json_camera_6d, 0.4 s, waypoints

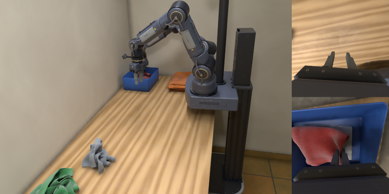R -21 -196 2180, 5 91 41, 32 -41 86, 8. L -41 -94 1554, 5 91 41, 54 -37 75, 36. Base. Camera 809, -5 -91 -41
{"right": {"position": [-0.021, -0.196, 2.180], "rotation": [-0.947, -0.087, 0.310, 0.318, -0.409, 0.856], "gripper": 0.008}, "left": {"position": [-0.041, -0.094, 1.554], "rotation": [-0.837, -0.185, 0.515, 0.544, -0.372, 0.752], "gripper": 0.036}, "base": [0.000, 0.000, 0.000]}

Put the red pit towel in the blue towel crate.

{"right": {"position": [-0.015, -0.182, 2.200], "rotation": [-0.947, -0.089, 0.308, 0.317, -0.411, 0.855], "gripper": 0.005}, "left": {"position": [-0.041, -0.094, 1.554], "rotation": [-0.837, -0.185, 0.515, 0.544, -0.372, 0.752], "gripper": 0.036}, "base": [0.000, 0.000, 0.000]}
